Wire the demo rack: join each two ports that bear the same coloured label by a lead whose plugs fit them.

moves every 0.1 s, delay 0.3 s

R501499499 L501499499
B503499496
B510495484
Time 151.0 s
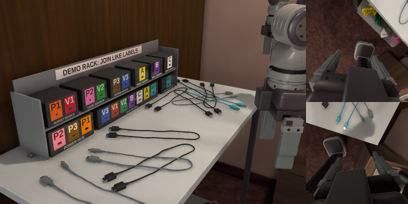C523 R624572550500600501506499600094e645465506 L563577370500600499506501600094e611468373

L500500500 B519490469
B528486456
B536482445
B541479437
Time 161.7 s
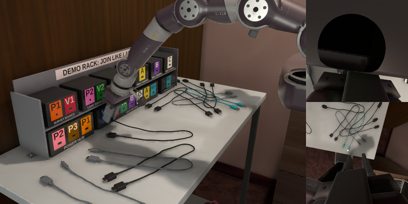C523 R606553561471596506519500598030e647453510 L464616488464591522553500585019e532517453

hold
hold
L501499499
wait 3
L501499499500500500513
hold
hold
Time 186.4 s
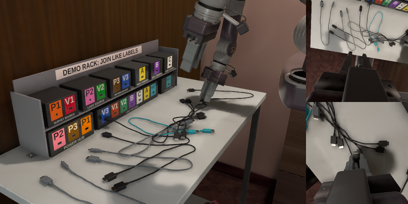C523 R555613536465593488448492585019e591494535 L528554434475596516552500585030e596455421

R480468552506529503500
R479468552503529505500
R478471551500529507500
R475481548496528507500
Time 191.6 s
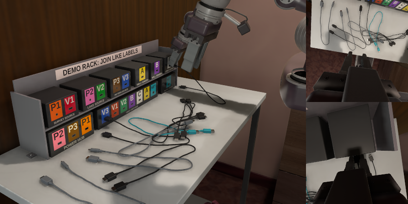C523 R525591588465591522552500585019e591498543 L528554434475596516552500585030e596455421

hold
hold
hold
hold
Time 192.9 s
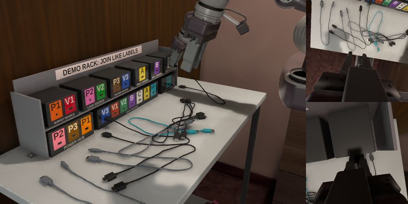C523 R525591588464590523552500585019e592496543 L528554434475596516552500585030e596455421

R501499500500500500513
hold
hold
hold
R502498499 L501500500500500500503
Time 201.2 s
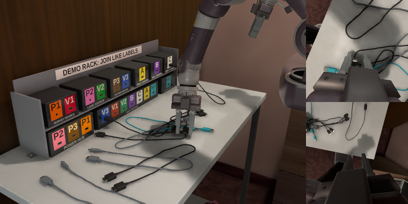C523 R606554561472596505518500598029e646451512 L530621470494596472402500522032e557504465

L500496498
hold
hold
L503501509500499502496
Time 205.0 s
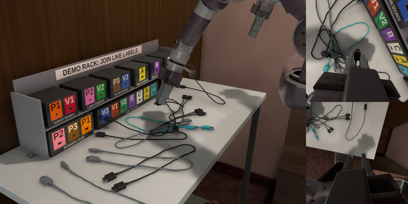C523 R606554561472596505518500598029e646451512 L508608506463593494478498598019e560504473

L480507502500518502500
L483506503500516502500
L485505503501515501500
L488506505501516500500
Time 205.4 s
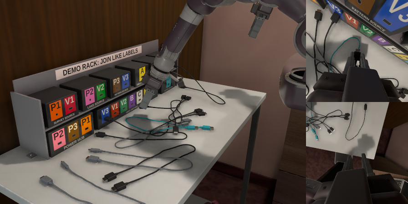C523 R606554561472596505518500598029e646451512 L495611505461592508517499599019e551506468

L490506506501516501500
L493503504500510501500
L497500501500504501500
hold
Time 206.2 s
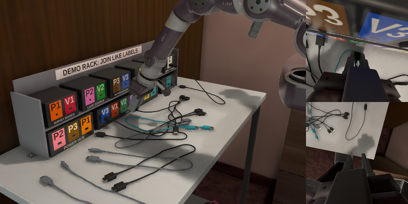C523 R606554561472596505518500598029e646451512 L485615508464591522552500585019e543511467

hold
hold
hold
L495498499
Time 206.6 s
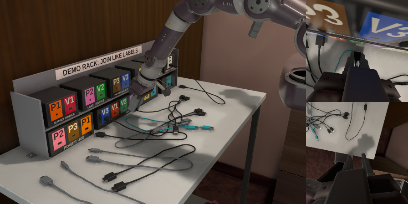C523 R606554561472596505518500598029e646451512 L485615508464591522552500585019e542511467

L490499500500501500500
L491500501
L494501501
L495501501
L496501502
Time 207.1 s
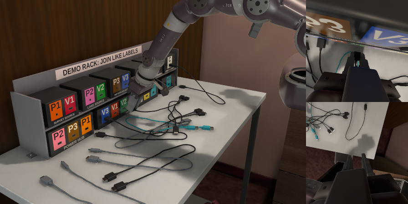C523 R606554561472596505518500598029e646451512 L482615509464591522552500585019e541513467

L494500503
L492499505
L489499506501500502500
L487498508
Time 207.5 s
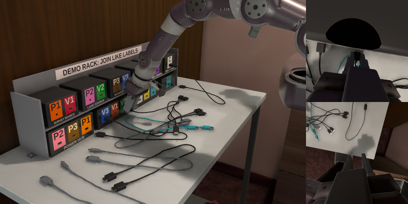C523 R606554561472596505518500598029e646451512 L480616509464591522553500585019e541515467

L489498506
L491498505
L496498502502500502500
R498500501500500500500 L502498498501500501500
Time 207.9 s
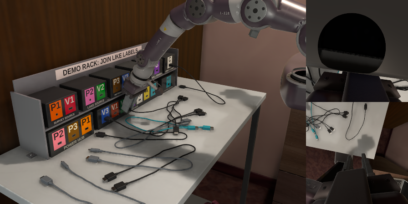C523 R607554560472596505518500598029e646451512 L478616511465591522553500585020e540518467

R499500500 L503498498
L503498498
hold
hold
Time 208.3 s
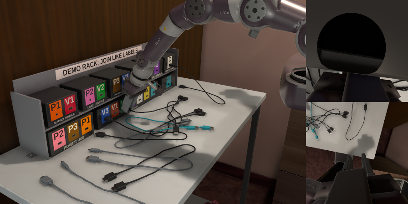C523 R606554561472596505518500598029e646451512 L478616511464591522553500585019e540517467

L500498499
L499498500500500500513
hold
L499499500
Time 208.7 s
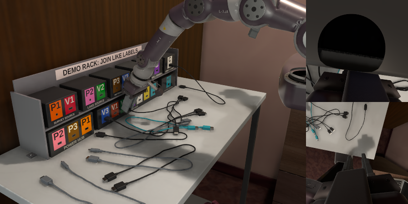C523 R606554561471596505518500598029e646451512 L478616511464591522553500585019e540517467

hold
L500498499
L504493496
L510487493500499500500
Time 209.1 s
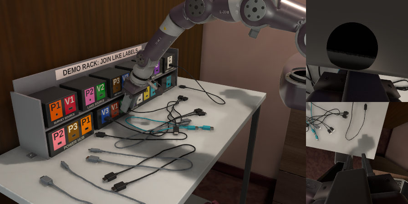C523 R606554561471596505518500598029e646451512 L478616511464591522553500585032e540517467

L515484489500492500500
L515484488500486499500
L513489490499484499500
L511494491499484499500
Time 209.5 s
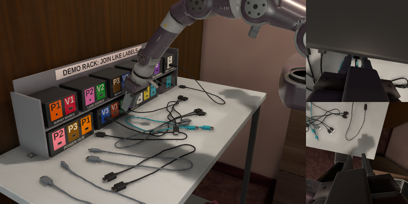C523 R606554561472596505518500598029e646451512 L479614510464591522552500585032e541513467

L509497491499485499500
Re500501501 L510497491500484499500e506494505
L515497488500479499500
L519497484499473498500
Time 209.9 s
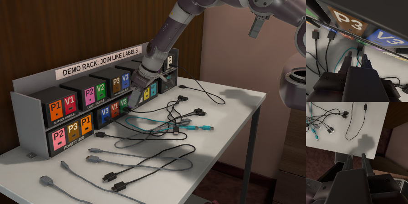C523 R606554561471596505518500598029e646451512 L485609506461591515535500594032e545506467

L521498483500471498500
L522499483500471498500
L522499483500470498500
L522500483500470498500
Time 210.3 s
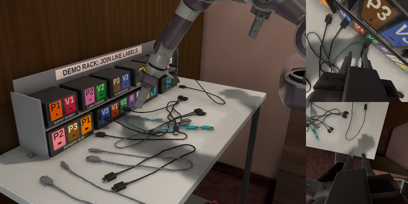C523 R606554561472596505518500598029e646451512 L491608500461592500500500600032e549503469

L522501483500470498500
L523502483501470498500
L523503484501471498500
L523503484501471499500
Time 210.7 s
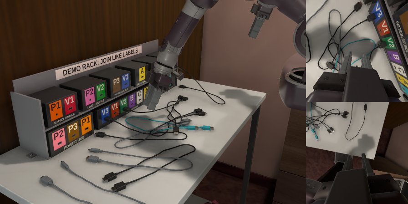C523 R606554561471596505518500598029e646451512 L501607493466593484456500590032e553502470

L523504485501471499500
L523506485501471498500
L522508485502470499500
L521508486502471499500
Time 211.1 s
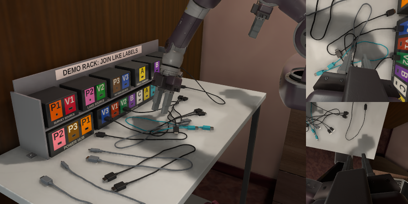C523 R606554561471596505518500598029e646451512 L509609487476594474425500566032e554501471

L518507489501477499500
L513505493501483500500
L507503496501490500500
L503501497
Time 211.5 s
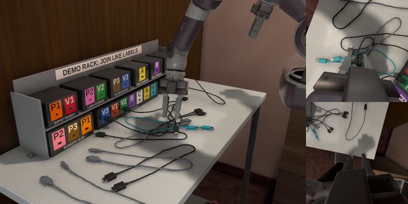C523 R606554561471596505518500598029e646451512 L519612481491595469403499526032e554502470

L501500498500499500500
hold
hold
L502506499500500499496
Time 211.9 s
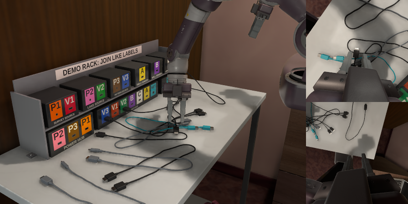C523 R606554561471596505518500598029e646451512 L524614479498595469400500504032e553502469

L502513499
L501515499
L501513499
L501510499
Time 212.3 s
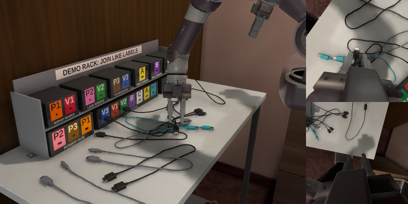C523 R606554561471596505518500598029e646451512 L524615479499595468400500503028e553503470

L501506499
L501503499
hold
hold
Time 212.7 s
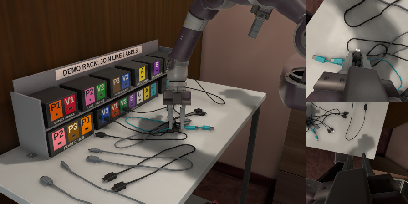C523 R606554561471596505518500598029e646451512 L524621479499595468400500503028e552508471

L501501499500500500472
hold
hold
hold
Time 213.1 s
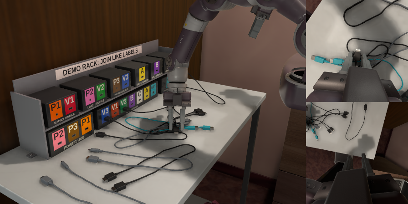C523 R606554561471596505518500598029e646451512 L524622479499595468400500503028e552509471

hold
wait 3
L496497501
L490492504500501500500
L483487507500507500500
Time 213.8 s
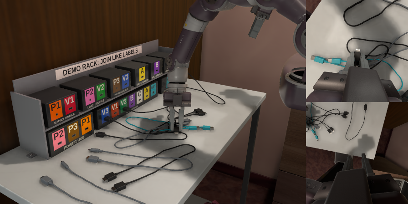C523 R606554561471596505518500598029e646451512 L525622479499595468400500503019e552509471

L478484509500515500500
L475482509499522501500
L474481508499527501500
L474481505499529501500
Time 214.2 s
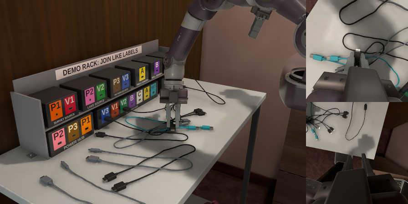C523 R606554561471596505518500598029e646451512 L520619481498595468400500508019e551509471

L473481502499530501500
L474481500498530502500
L475480498498529502500
L475480495499529502500
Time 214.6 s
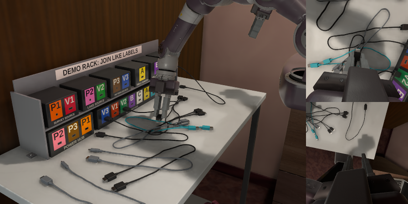C523 R606554561471596505518500598029e646451512 L508611484485594470411500545019e551505470

L476481493499529501500
L478481492499529501500
L478481491500529502500
L478481490500529502500
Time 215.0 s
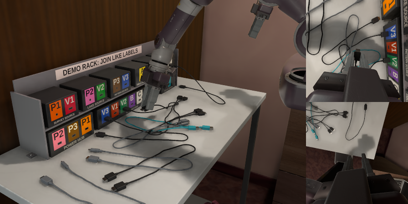C523 R606554561471596505518500598029e646451512 L498604484472593477436500577019e550499465

L478483491500528502500
L481487494500523502500
L485491496500517501500
L487493498500515501500
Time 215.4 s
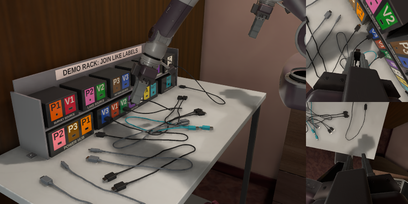C523 R606554561471596505518500598029e646451512 L488596481463593491476500597019e548491457

L488494499500515501500
L487496500500515501500
L487498502500515501500
L487500504501515501500
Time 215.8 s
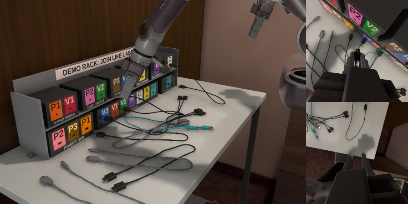C523 R606554561471596505518500598029e646451512 L479591478460592505511500599019e545489452

L488500505501515501500
L489501505501516502500
L491503506501516502500
L495503504500510501500
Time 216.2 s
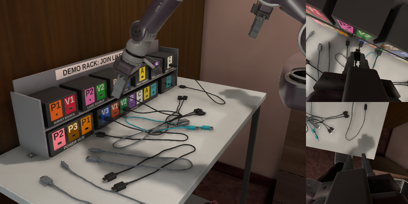C523 R606554561471596505518500598029e646451512 L473590479462591514533500594019e541490450

L498501502500504500500
hold
hold
hold
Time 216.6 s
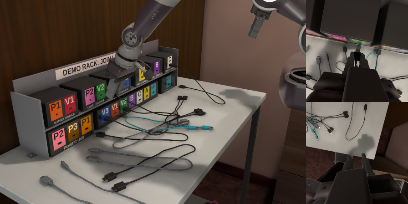C523 R606554561471596505518500598029e646451512 L469592482464591522552500586019e538494448

hold
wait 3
L495498499
L490498499
L491500500
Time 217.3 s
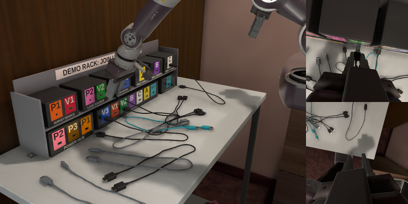C523 R606554561471596505518500598029e646451512 L469592482464591522552500585019e538494448

L494501502
L495501503
L496502503
L495500503
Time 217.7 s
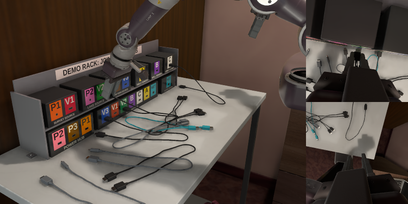C523 R606554561471596505518500598029e646451512 L465592482464591522552500585019e536497448

L494499504500501501500
L490498506501501502500
L488498508
L490498506
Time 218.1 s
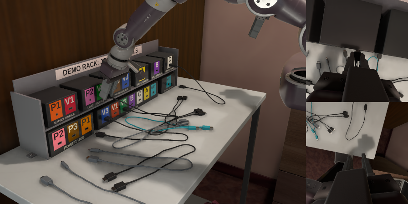C523 R606554561471596505518500598029e646451512 L463593483465591522553500585019e535499449

L492498505
L498498501
L503498498501500502500
L504498498
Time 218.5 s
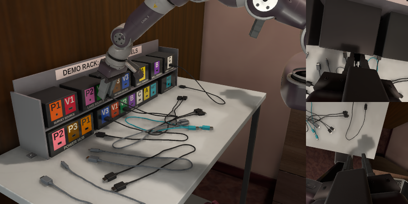C523 R607553560471596506518500598029e646451512 L462593484465591522553500585019e534502449

L504498498500500500500
hold
hold
L502498499
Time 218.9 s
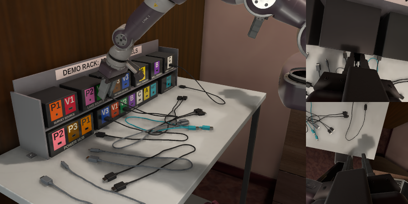C523 R605554561472596505518500598029e646451512 L462593484464590523553500585019e535500449

L500498500499500499513
hold
L500498500
hold
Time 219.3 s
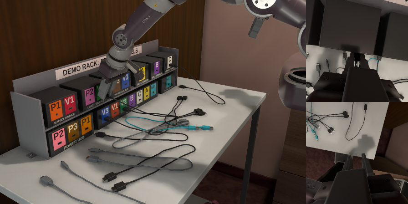C523 R606554561472596505518500598029e646451512 L462593484463590523553500585019e535500449

L501498499
L507491496
L517483491501501500500
L533479487501507500500
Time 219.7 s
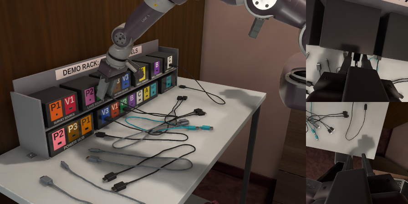C523 R606554561471596505518500598029e646451512 L462592484464591522553500585032e535500449

L547481488500514500500
L554487503500521500500
L555495521500525499500
L554499531499527499500e518489510
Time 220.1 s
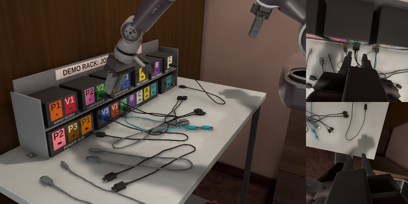C523 R606554561472596505518500598029e646451512 L472586481465590525559500581032e540490446

L553499534500528500500e517492513
L553499535500528500500e516494513
L554499534500528499500
L554499534501528499500
